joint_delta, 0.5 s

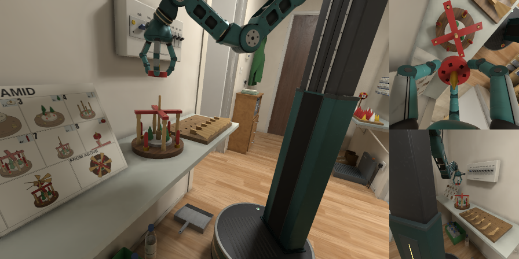R joints -7 34 85 -25 -87 -145, 602 16 1080, 0 1 -100, -82 57 0, 61, tips 0 -38 152, 33 19 152, -34 19 152. Torso joints 842. Base. Camera 605 722 1112, -20 -92 -32, -98 18 9

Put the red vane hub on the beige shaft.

R523459432492596548484t500515496i484489495m516490495 B500500500
